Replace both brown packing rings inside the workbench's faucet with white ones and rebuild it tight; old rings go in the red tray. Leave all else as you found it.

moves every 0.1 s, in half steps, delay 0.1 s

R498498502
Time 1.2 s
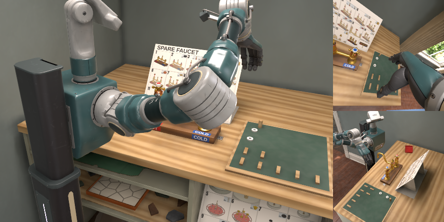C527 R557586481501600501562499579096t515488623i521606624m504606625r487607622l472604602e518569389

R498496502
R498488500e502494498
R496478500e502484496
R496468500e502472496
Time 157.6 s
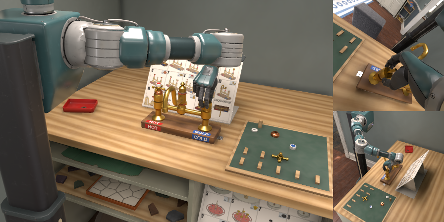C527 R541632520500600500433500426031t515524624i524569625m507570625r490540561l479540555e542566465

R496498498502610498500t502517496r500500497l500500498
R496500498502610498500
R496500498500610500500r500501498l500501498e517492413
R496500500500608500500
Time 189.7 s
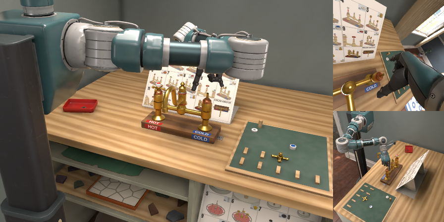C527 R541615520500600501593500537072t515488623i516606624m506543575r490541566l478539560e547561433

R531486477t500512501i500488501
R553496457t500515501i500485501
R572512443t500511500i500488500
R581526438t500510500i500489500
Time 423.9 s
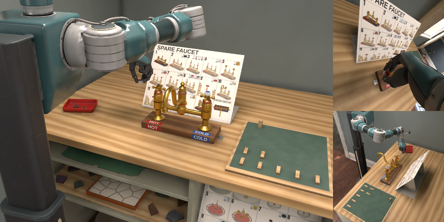C527 R479620553500600501593500537013t515532624i524559626m506561625r490543556l478542551e523552495

R568464443e558476426
R553488453
R535506470
R516516486
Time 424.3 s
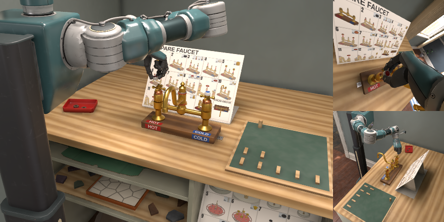C527 R493614542500600501593500537013t515532624i524559626m506561625r490543556l478542551e533550482

R502516496
R498508500
hold
hold
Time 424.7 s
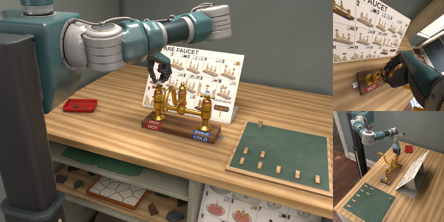C527 R494617541500600500593500537013t515532624i524559626m506561625r490543556l478542551e534551482

R496500498
hold
R494502499
R494502499
R496504500
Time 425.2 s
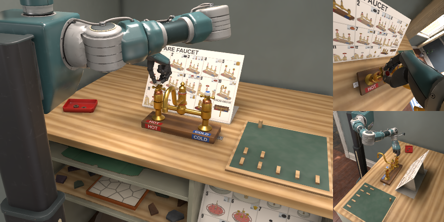C527 R494618541500600500593500537013t515532624i524559626m506561625r490543556l478542551e533551482

hold
R496504498t502521492i497488495m500491496
R496504498
hold
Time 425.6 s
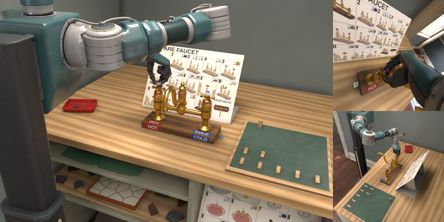C527 R494619541500600500593500537013t515532624i524558626m506561625r490543556l478542551e533551482

R498502498
R498504498
R498506498
R498498498
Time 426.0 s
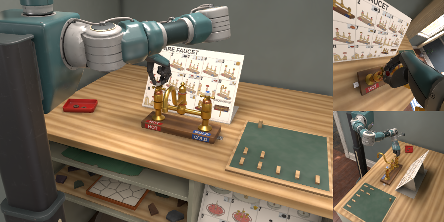C527 R494619541500600500593500537013t515532624i523559625m506561625r490543556l478542551e533552482

hold
hold
hold
hold
